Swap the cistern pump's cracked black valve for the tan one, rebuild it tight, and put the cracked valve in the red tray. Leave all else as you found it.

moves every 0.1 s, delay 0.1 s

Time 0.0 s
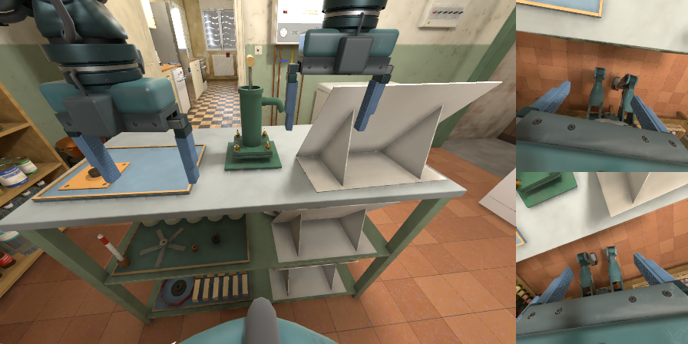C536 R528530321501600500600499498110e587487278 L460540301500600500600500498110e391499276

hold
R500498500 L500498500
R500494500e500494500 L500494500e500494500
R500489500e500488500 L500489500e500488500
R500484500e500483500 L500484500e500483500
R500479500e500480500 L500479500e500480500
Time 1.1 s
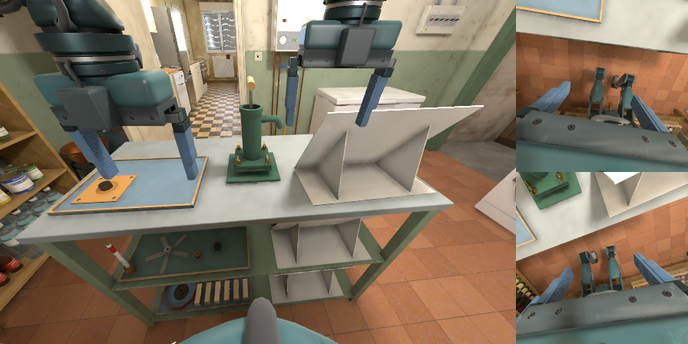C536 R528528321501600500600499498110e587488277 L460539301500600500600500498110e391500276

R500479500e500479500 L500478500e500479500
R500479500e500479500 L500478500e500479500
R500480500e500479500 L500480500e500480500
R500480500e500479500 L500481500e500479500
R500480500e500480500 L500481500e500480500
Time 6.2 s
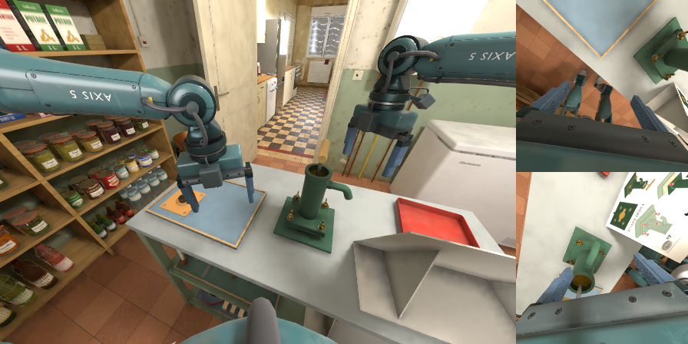C536 R566562341500600490526491404110e604504280 L481573318508600501598491516110e405507294

R516538541498532500500e488529528 L520530516501495498500
R516538539498532500500e486529526 L520529516501495497500
R514538531499532500500 L520530516501496497500
R510538522499532501500 L519530516501496497500e520515514
R507538511499532502500 L520530516501495497500e521514513
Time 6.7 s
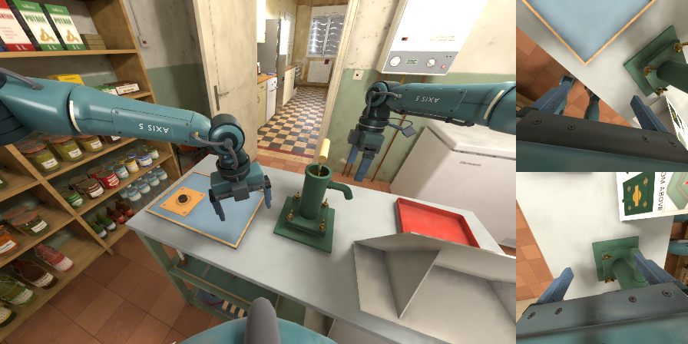C536 R575583360493599488466486407110e598518293 L492589327512599503596487524110e415514303

R505538503499532502500e510522500 L520529516501495498500
R505538499499532502500e514522496 L520530515501495498500
R505538499499532502500 L520530516501495497500
R505538499499533501500 L520530516501495497500
R505536498499530501500 L518528515501496498500
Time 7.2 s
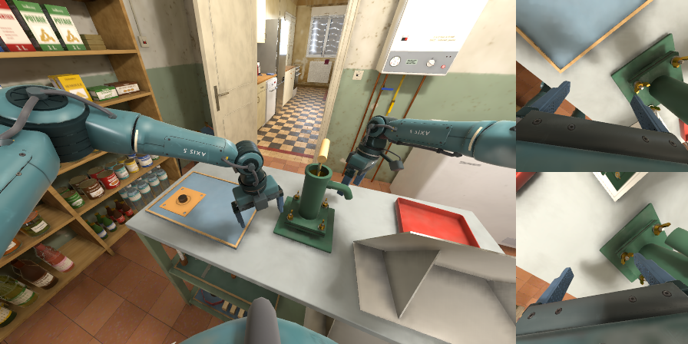C536 R578604361483598492419482443110e601530294 L503606336516599506593483533110e427523309

R503522499500519501500 L512518509
R501508499 L504506503500499499500
hold
L499499500
R500501501 L500500501
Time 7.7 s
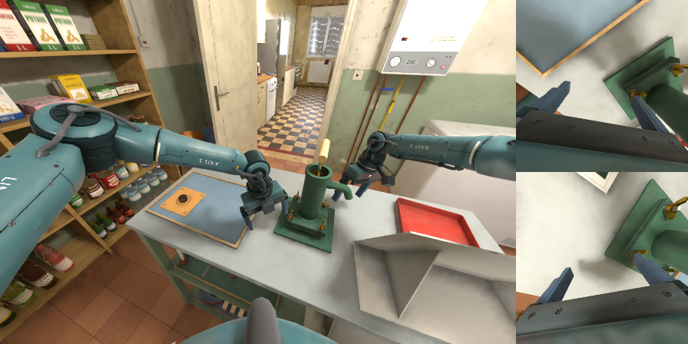C536 R579612361481598496409481464110e604533293 L507612339518598506591481536110e433529312

R499506501 L501505504
R497513501 L502511507
R497516501 L502515505
R499514502 L501514501
R498508505 L501509495
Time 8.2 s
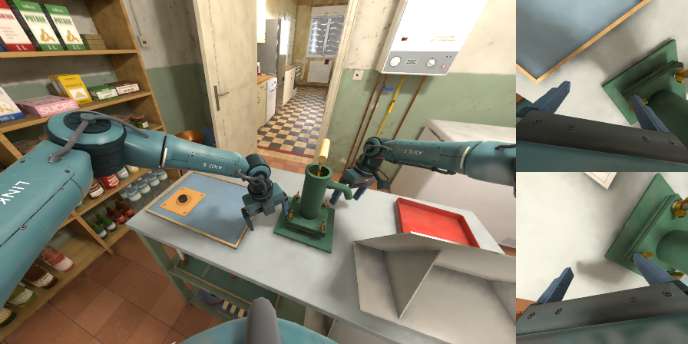C536 R578617361481598496409481463110e603536294 L508616341518598506591481536110e434532312

R497503510 L503503490
R495500512 L505500488
R494500511 L506500489
R490499511 L509500488
R486499509 L514500487
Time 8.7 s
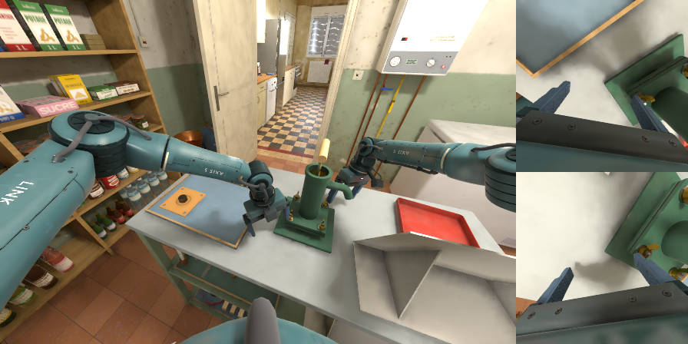C536 R576619366482598496409481463110e598539298 L509618338517598508591481538110e435532312

R483499503 L519500490
R483499497 L521499500e518502501
R486499491 L516500511
R491500484 L508500516
R497500482 L501500517
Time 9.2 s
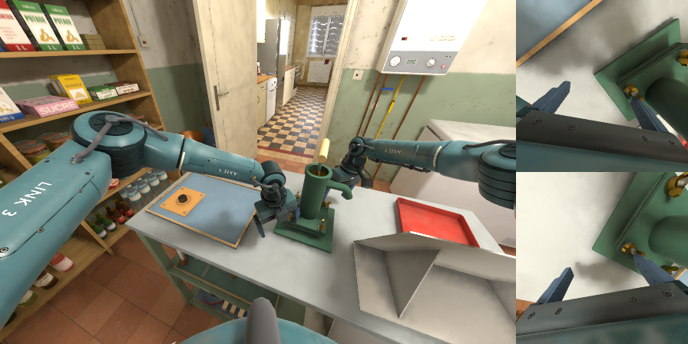C536 R569618365482598497409482463110e596538299 L516618338517598506591481536109e442533312

R504500482 L496500517
R509501484 L491500517
R513501487e516501488 L487500514
R516500494 L484500506
R518500500 L482500499
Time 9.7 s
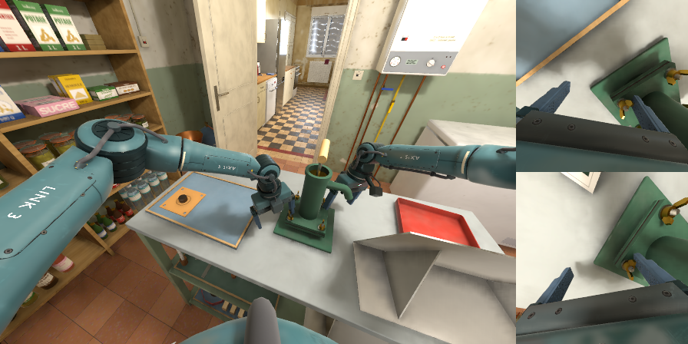C536 R572619357481598497409481463110e604536293 L513618346518598506592481535110e441536313

R515500509 L485500491
R511500515 L489500486
R503500517 L497501483
R498499517 L503500483
R493499516 L508500483
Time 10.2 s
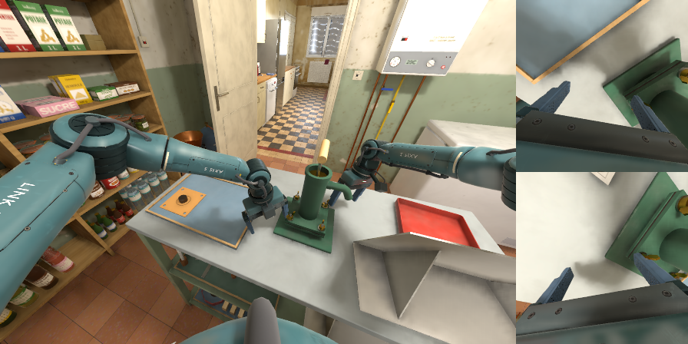C536 R577619363481598495409481463110e602539295 L508618340518598507591481536110e434533312

R488499515 L511500484
R484500508 L516500490
R482500501 L518499499
R484500493 L517500507
R487500487 L514500512
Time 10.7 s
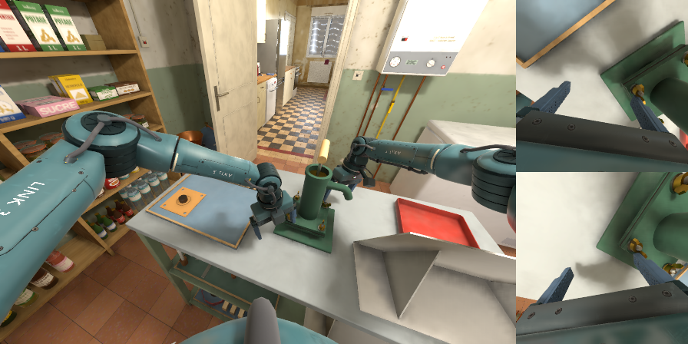C536 R571619367482598496409482463110e596541300 L514618336517598507591481536109e439533313

R494501484 L505500516
R501500483 L498500517
R506501482 L493500518
R510501484 L489500517
R515501490 L485500510
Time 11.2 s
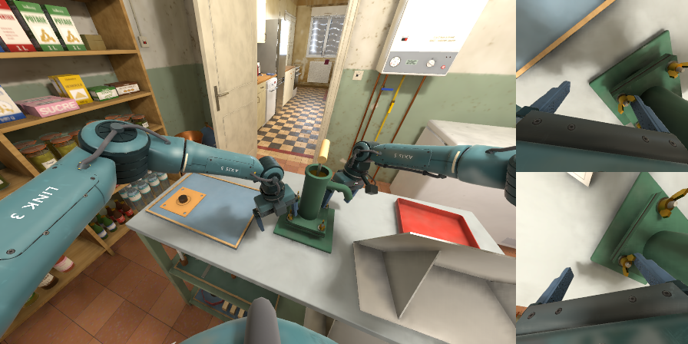C536 R570619359481598496409481463110e602538295 L515618344518598506592481535110e442536313

R518500497 L483500502
R517500505 L483500495
R515500511 L486500489
R507499515 L494500484e493490498
R499499517e484503512 L501500483
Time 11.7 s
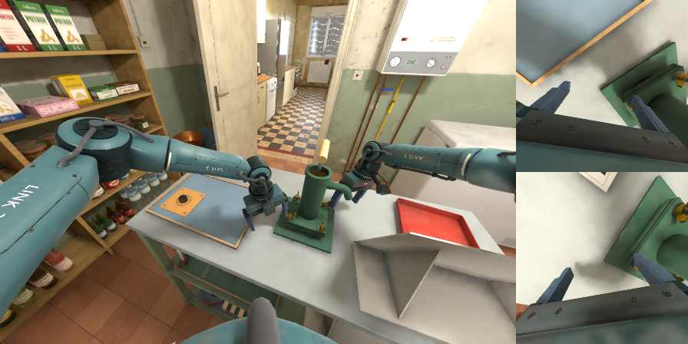C536 R578619360481598496409481463110e605538293 L508618342518598507591481536110e435535313

R494499517 L505500483
R492499516 L509500483
R487500511 L514500487
R483500505 L518499495
R482500497 L518499504
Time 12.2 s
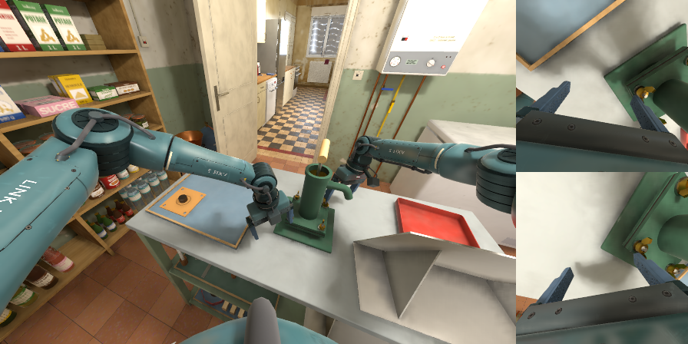C536 R574618367481598496409481463110e596540299 L512618335517598507591481536109e437531312

R484500491 L516500510
R490500486 L509500515
R498500484 L501500516
R500501488 L498500511
L498500506
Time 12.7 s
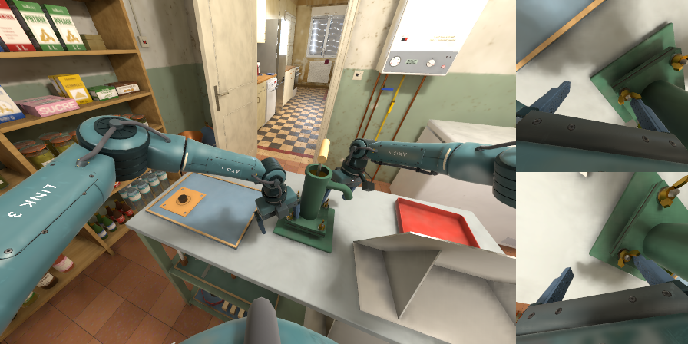C536 R569618362481598497409482464110e599538297 L517618341518598506592481535110e442534313

R501501498
hold
R502500499 L498500502
R504500494 L496500508
R508500489 L492500513
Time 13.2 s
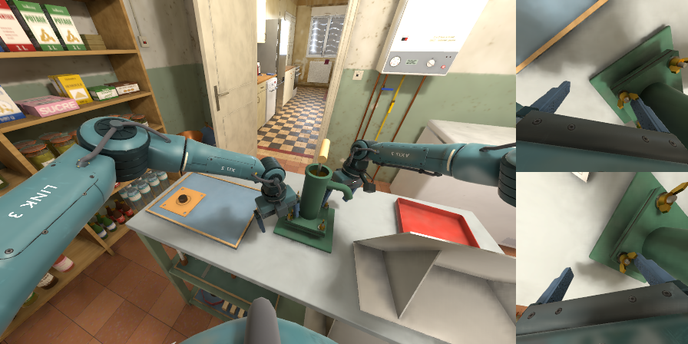C536 R569618361481598496409481464110e600537296 L517618342518598506592481535110e442535313

R513500488 L487500511
R516500493 L484500506
R517500501 L483500499
R516500508 L483500492
R510500514 L489501487
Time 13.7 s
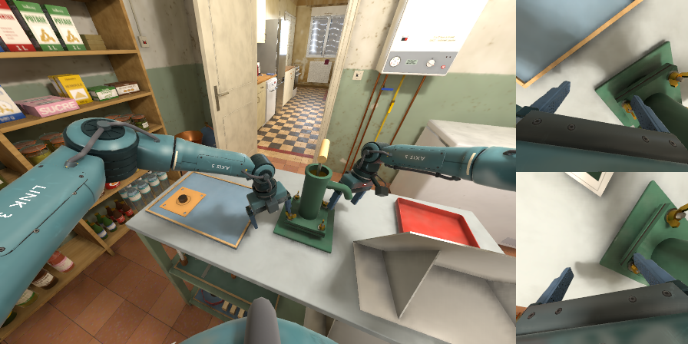C536 R576618358481598496409481463110e605537292 L510617345518598507591481535110e437535313

R502499517 L497500483
R497499518 L503500482
R493500516 L507500484
R488500514 L512500485
R485500509 L515500491
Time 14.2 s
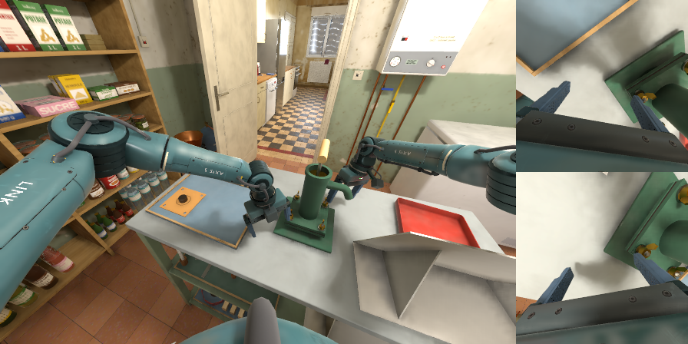C536 R576618366481598496409481463110e599540297 L510618337518598507591481536110e435532312

R483500502 L518500499
R484500494 L516500507
R490500487 L510500513
R496499485 L504499515
R498497492 L502497508
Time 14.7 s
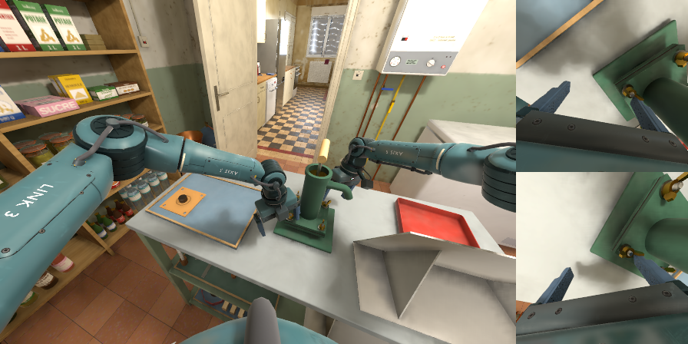C536 R569618364482598496409481463110e597539298 L517617339518598507592481536110e441534313

R498494500e499494500 L501494500
R498487504499501500500e495491502 L501488497501501500500
R500482504499504500486 L499484498502503501486
R503486503496513498500 L496485500504511503500e498487498
R506490503493522496473 L492489501506521504471e496489498
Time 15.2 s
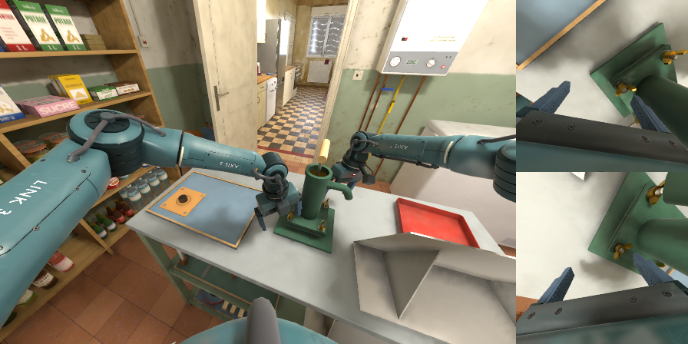C536 R568612364482598496407481468103e598535297 L517612339517598508593481531105e442532313

R507494503491528495500 L489494503508527505500e493491498
R506495503490530494477 L489496504509529505474
R501496499489531495500 L496496505510530505500
R495498494489531497479e494506504 L504497506510530504477
R486498489489531499500 L516498508510530502500
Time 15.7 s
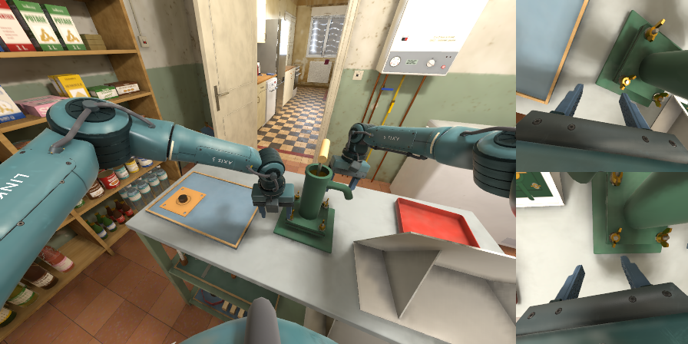C536 R571609364486598486403490523062e592534301 L513609341514598516597490479062e439527312

R480499484489530500478 L525499510511530500478
R476499483488530501500 L529499510511530500500
R477499484489529501500 L527498510511528500500
R486499490493518501500 L517499506507517500500
hold
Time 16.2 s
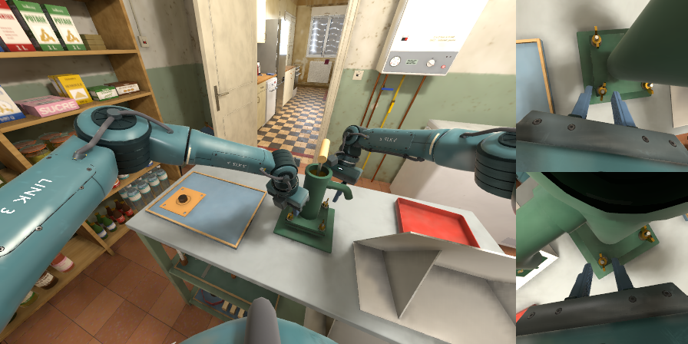C536 R559608357476594477429499571036e593534300 L526608346523594524573500431035e445530312

R499500499
R499500500500500500500
R500500500
R500500500
R500501500500499500500 L500501500
R500507500500496500500 L499506500500497500500
R500512500500494500500 L499511499500495500500
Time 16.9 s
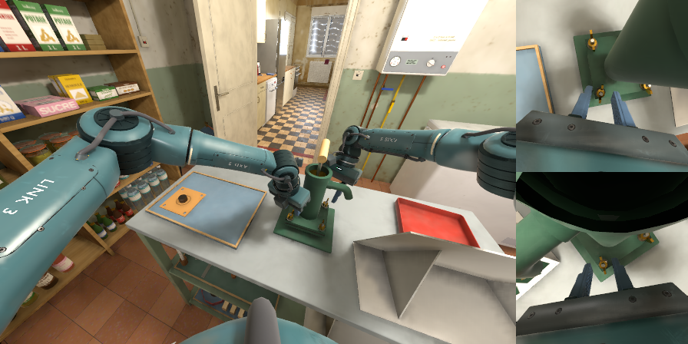C536 R559608356475594477431500572036e593534300 L526608346524594525572500430035e446531312

R500513500500495500500 L500512499500496500500
R501511500 L500510500
R501510500 L500509500500499500500
R500508500500500500495 L500508500500499500495
R500505500 L500505500
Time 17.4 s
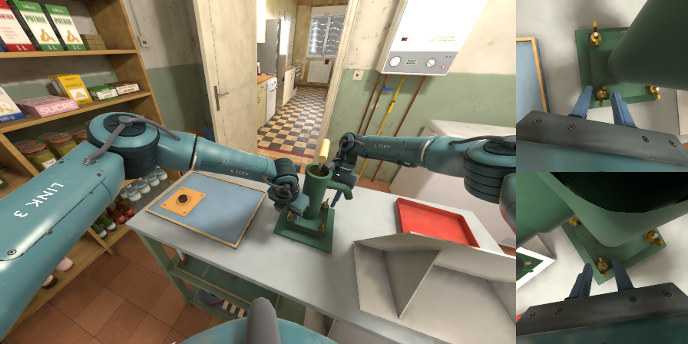C536 R559614356477594475426500568036e592538302 L526613346522594526575501434035e447533312

hold
hold
R500500500500500500479 L500500499500501500479
hold
hold
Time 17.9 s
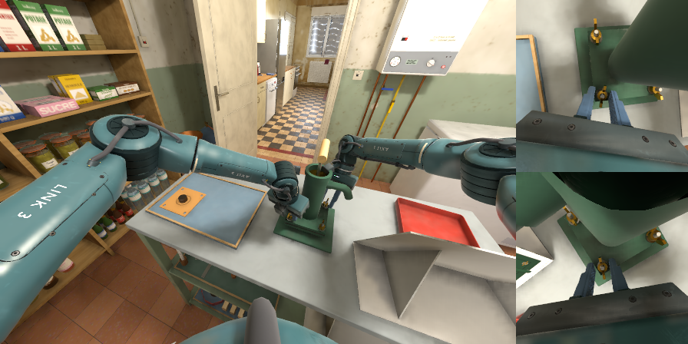C536 R559616356477594475426500568022e591539302 L526615346522594526575501434021e448534313

R500500500 L500500501
R500499500 L500499501
R500493500 L500494500
R501486500500501500500 L500488500
R504484501500504500500 L499486499
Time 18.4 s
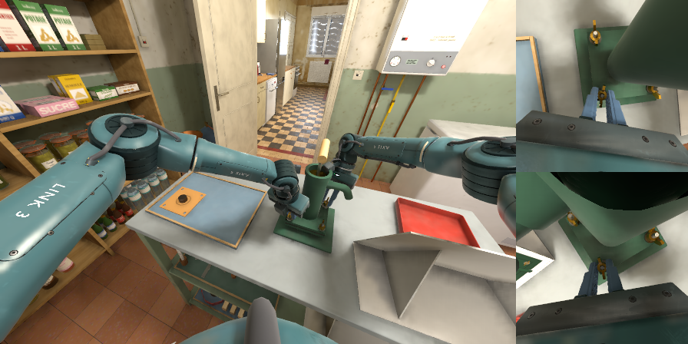C536 R559614356477594475426500568016e591538302 L526613346522594526575501434016e447533312

R509485504500509500500 L496486496e495489499
R519491509500520500500 L487491486499501500500e485485498
R528498514500530500500 L477498476499503500500
R534506516500534500500 L474510473500503500500
R536513517500534500500 L477520475500503500500
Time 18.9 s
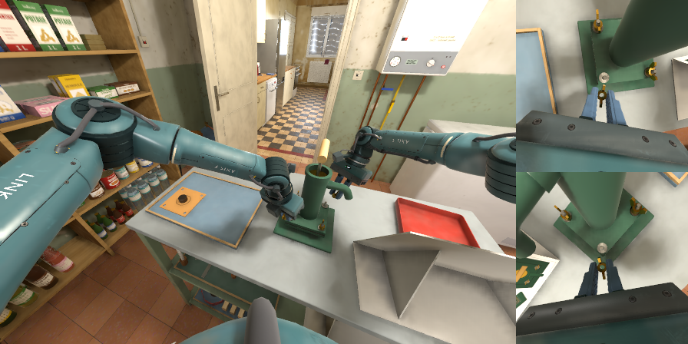C536 R569609361470594484454500589016e596536299 L519609339523594525574500432016e441527312

R531528515500534500500 L484531481
R523540511500531500500 L490537488499502500500
R513539507501522500500 L495533494
R506530503501511500500 L497524498
R502516501 L499512499
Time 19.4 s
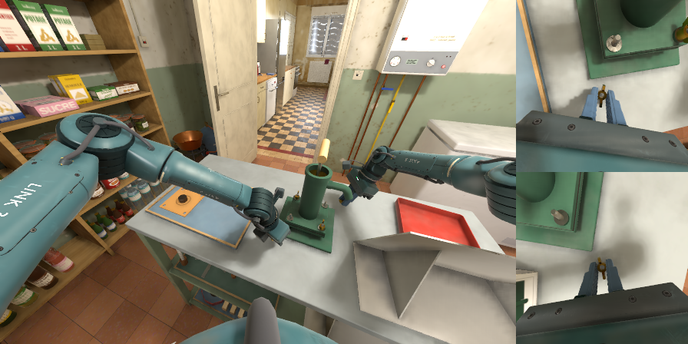C536 R581625366466594502504500600016e601544296 L513625332524594524571500430016e436533312

hold
hold
L500500500
R500501500 L500501500
R500504500 L500505500
R500508500 L500508500
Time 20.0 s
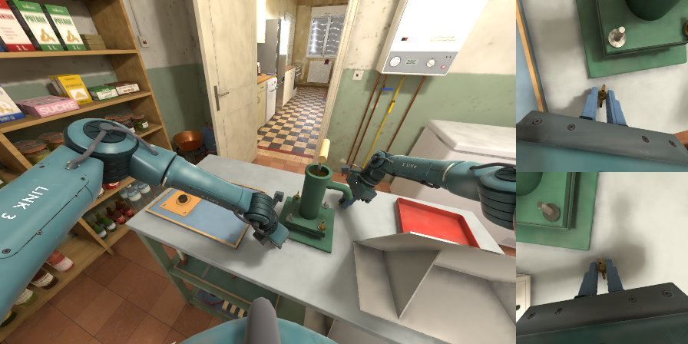C536 R582628367466594502505500600016e600547296 L512628332524594524571500430016e436535313

R500508500 L500507500
R499505500500500500520 L500505500500500500520
hold
hold
hold
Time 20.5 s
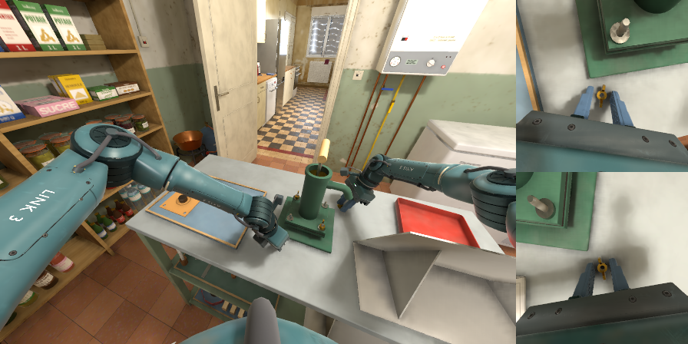C536 R581631367466594502505500600032e599549297 L512630332524594524571500430035e437538313

R500498500 L500498500
R498485498500497500500 L501487501
R494470495500493500500 L503474502
R485462491500483500500 L510467506
R477464487500473500497 L515467510500500500497
